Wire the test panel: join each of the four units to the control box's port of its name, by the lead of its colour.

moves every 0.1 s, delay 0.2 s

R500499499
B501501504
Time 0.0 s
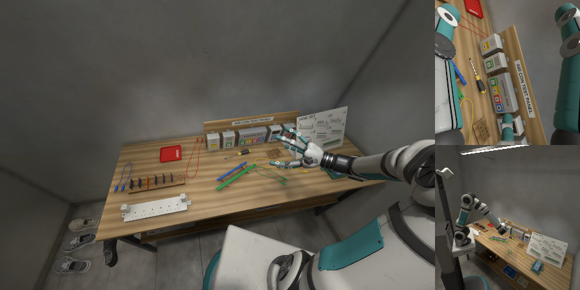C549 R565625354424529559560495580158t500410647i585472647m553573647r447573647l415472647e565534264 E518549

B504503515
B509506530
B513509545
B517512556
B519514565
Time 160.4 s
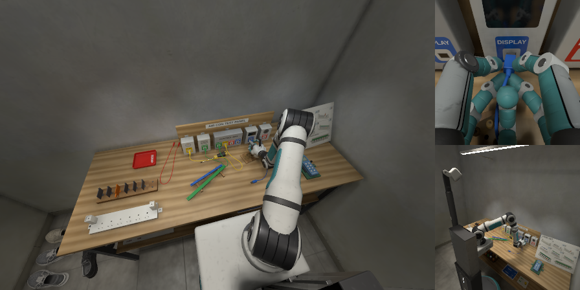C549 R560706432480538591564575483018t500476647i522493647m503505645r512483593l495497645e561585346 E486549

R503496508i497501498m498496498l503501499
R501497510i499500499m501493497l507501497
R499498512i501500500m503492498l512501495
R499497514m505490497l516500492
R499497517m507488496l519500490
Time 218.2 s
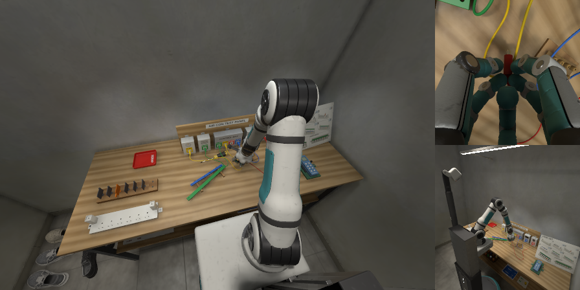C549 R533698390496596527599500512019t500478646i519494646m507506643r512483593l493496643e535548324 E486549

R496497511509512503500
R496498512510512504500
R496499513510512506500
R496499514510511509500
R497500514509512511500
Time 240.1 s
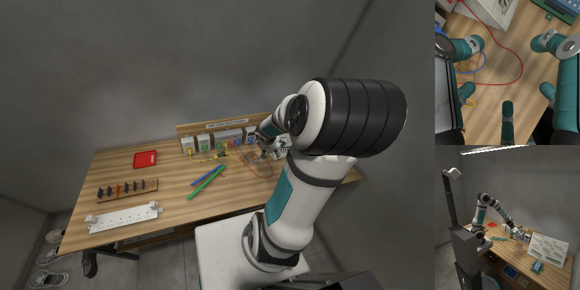C548 R569657381540585534490541409100t500442647i555483647m534547647r466547647l446482647e535532289 E486549

hold
hold
R500499499
hold
hold
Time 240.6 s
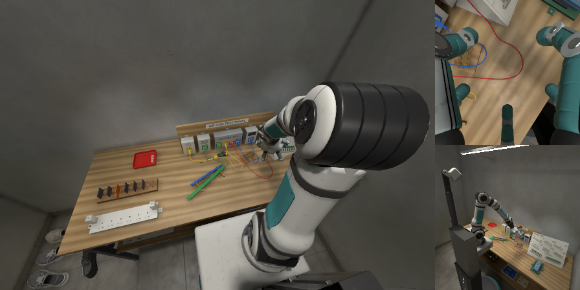C549 R569656379536587534489540409114t500435647i562480647m538552647r462552647l438480647e535531285 E486549

hold
hold
hold
hold
hold
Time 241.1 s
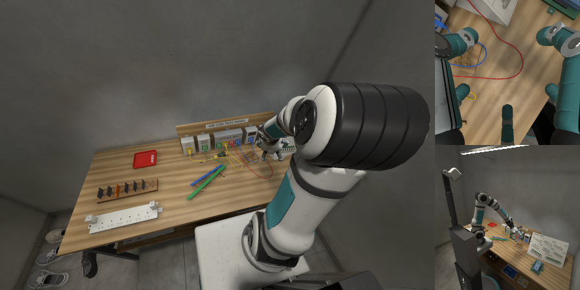C548 R569656379536587534489540409114t500435647i562480647m538552647r462552647l438480647e535531285 E486549

hold
hold
hold
hold
hold
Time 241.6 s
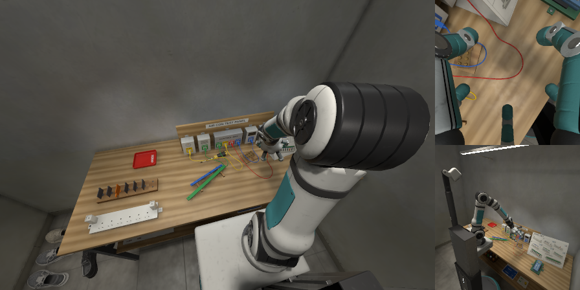C548 R569656379536587534489540409114t500435647i562480647m538552647r462552647l438480647e535531285 E486549

done
